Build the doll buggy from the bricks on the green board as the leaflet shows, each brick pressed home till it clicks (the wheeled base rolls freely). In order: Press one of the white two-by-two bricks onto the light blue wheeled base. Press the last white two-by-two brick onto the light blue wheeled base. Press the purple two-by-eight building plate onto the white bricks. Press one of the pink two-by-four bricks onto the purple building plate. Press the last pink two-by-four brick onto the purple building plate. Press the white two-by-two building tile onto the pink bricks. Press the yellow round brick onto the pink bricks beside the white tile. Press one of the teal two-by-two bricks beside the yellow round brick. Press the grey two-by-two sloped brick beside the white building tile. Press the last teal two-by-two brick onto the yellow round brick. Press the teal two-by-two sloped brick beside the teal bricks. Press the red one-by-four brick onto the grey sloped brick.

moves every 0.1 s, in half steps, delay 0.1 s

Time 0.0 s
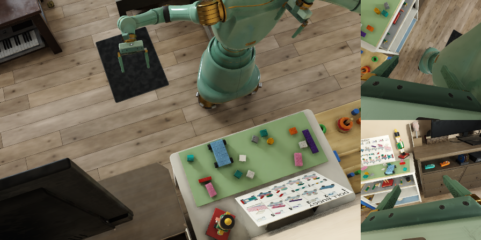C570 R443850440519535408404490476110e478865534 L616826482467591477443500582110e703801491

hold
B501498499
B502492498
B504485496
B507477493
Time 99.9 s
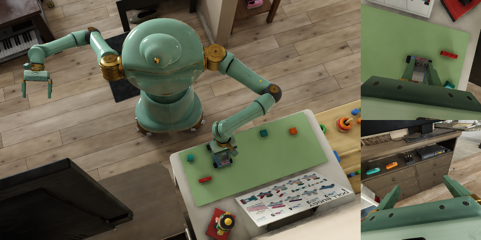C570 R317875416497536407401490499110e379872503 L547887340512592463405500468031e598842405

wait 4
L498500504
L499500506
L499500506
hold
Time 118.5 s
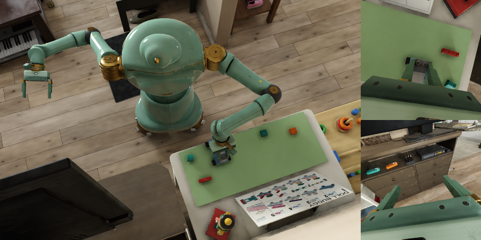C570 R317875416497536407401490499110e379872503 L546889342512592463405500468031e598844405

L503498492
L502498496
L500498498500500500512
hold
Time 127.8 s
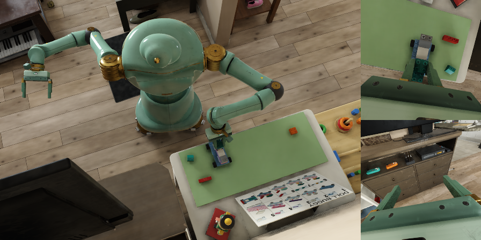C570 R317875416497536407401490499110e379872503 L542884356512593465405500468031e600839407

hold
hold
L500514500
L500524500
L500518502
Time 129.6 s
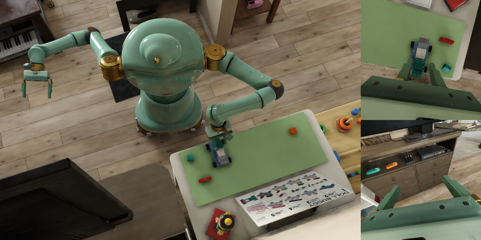C570 R317875416497535407401490499110e379872503 L540874355512593465405500469043e598834406

L423524478500518500505
L417554475498520500500
L419564477498520500500
L423566480498518500500
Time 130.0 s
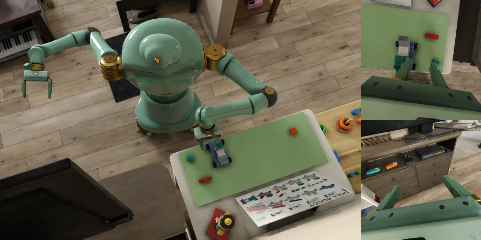C570 R317875416497536407401490499110e380872503 L525876351507593463402501482048e589834395

L428566482498518502500
L438564485498516502500
L453558489498512500500
L473548495498508500500
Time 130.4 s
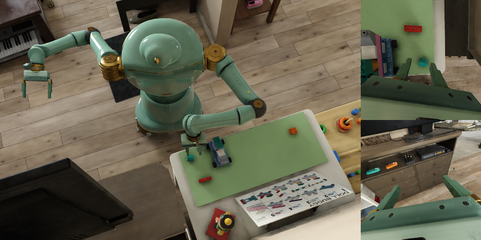C570 R317875416497536407401490499110e380872503 L510890347502593462400500494048e578842387

L490536499
L500520500
hold
hold
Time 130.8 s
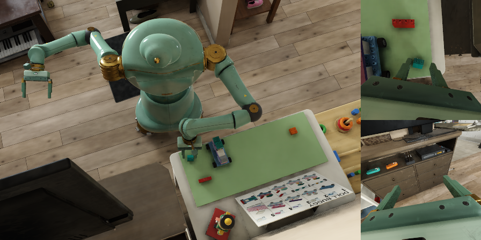C570 R317875416497536407401490499110e380872503 L506898346501592462400500498048e576847385

hold
hold
L502512502500502500500
L504526504
L506538503500502500500
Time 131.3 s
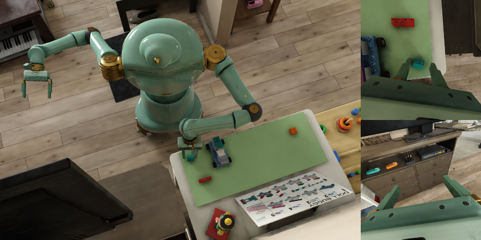C570 R317875416497536407401490499110e379872503 L506900346501592462400500498048e576848386

L504542504500504500500
L502534502
L500522502
L500510502
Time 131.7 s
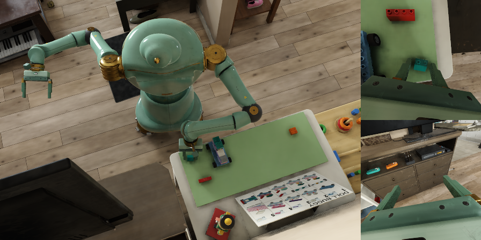C570 R317875416497536407401490499110e379872503 L507907346500592462400500500048e577853387

L500504500
L500500500
L500498500500500500460
L500498500500500500460
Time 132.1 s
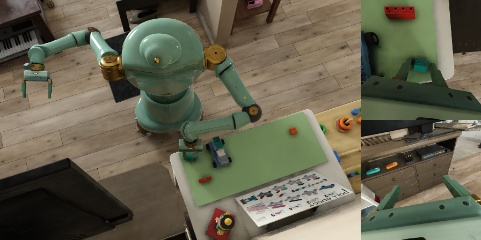C570 R317875416497536407401490499110e379872503 L507908346500592462400500500046e577854387

L500500500500500500469
hold
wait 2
L507472505500498500500
L517442510500494500500
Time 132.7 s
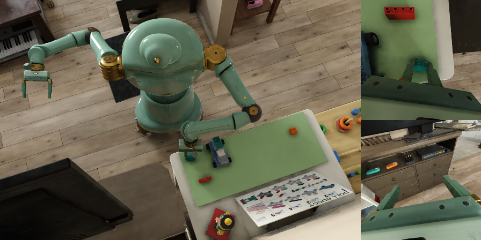C570 R317875416497536407401490499110e379872503 L507908346500592462400500500031e577854387

L532422521502490500500
L547414527502486500500
L554410530500484500500
L558412532500484500500
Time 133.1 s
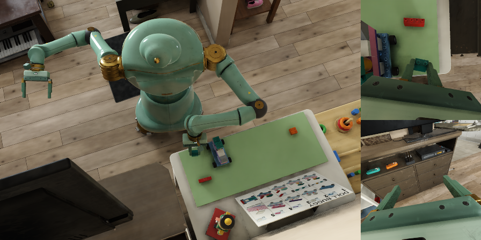C570 R317875416497535407401490499110e379872503 L514893350502592462400500493031e583845390

L560412534502482500500
L560416535502482500500
L565418537502482500500
L565432539502480498500
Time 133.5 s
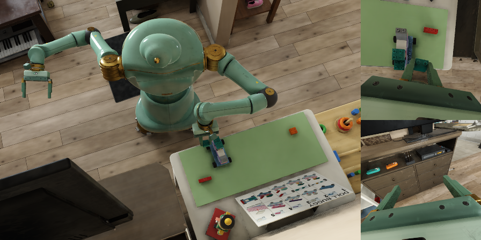C570 R317875416497535407401490499110e379872503 L526874357507592462402499481031e592834399

L554490532502484498500
L537546522500490500500
L519564510500494500500
L506558503
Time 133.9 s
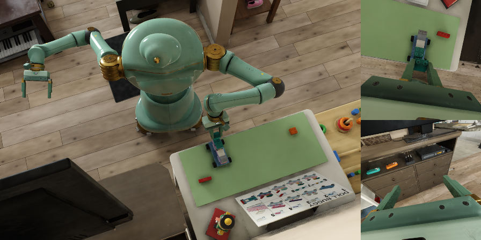C570 R317875416497535407401490499110e379872503 L538871364511592463405500470031e599832408

L502544498
L502534498
L502518498
L500506500
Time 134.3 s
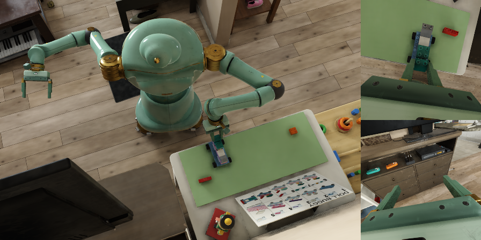C570 R317875416497536407401490499110e379872503 L539882364512592464405500469031e600838408

hold
hold
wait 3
L502504498
L503512494
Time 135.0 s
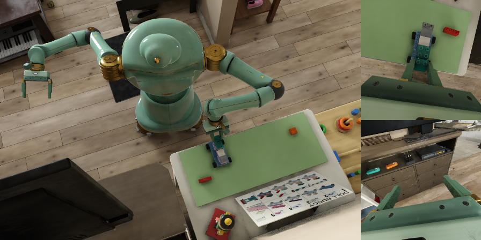C570 R317875416497536407401490499110e379872503 L539883364512592464405500469031e600839408

L504516496
L502516500
L500518500
L500512500
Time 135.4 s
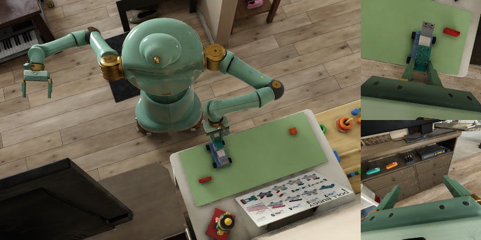C570 R317875416497535407401490499110e380872503 L539884363512592463405500469031e601840409

L500504500502500500500
L500496500
L500492500
hold
